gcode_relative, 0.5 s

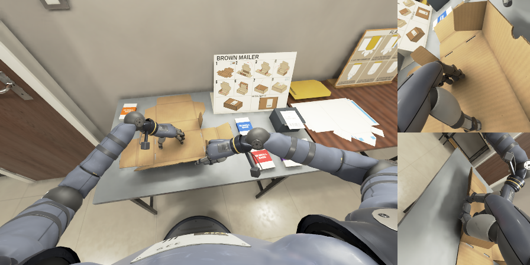R 387 -88 58, 19 17 -97, 0 98 18, 0, tips 33 78 95, 29 110 121, 5 40 64, -10 38 59, -22 37 54. L 510 83 16, 1 0 -100, -21 98 0, 87, tips 15 4 124, 21 -97 126, 4 -100 124, -12 -100 122, -27 -98 105. Base. Head -6 54. Camera 118 -8 628, 59 -6 -81, -11 -99 0

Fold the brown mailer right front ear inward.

T1 G91 G1 X37.5 Y2.7 Z-3.5
T1 M100 (index) -1.2 -1.7 0.0
T2 G91 G1 X0.0 Y0.0 Z0.0 A0.0 B0.0 C0.0 S89.2
